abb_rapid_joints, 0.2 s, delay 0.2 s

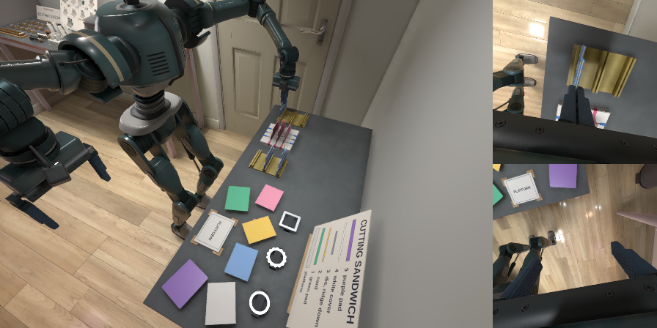R joints 44 113 -35 110 110 -95 6, 281 -506 1131, 0 0 -100, 0 -100 0, 110. L joints 99 62 -121 102 -91 66 -52, 439 338 900, 1 0 -100, 100 -2 1, 1. Torso joints 438. Base. Camera 683 -596 1513, -28 60 -75, 90 43 0
T_ROB_R: MoveAbsJ [44.4,113.5,-34.7,110.2,109.8,-95.2,6.0], vmax, fine, tool0;
T_ROB_R: g_MoveTo 110.0;
T_ROB_L: MoveAbsJ [99.0,62.2,-121.1,102.0,-91.0,66.0,-51.8], vmax, fine, tool0;
T_ROB_L: g_MoveTo 1.0;
Set_torso [437.9];
Set_base [0.0,0.0,0.0];

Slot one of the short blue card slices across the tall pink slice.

T_ROB_R: MoveAbsJ [44.3,113.5,-34.4,110.1,109.8,-95.5,6.0], vmax, fine, tool0;
T_ROB_L: MoveAbsJ [102.9,59.1,-121.5,103.1,-88.1,68.6,-65.5], vmax, fine, tool0;
T_ROB_L: g_MoveTo 0.1;
Set_torso [436.6];
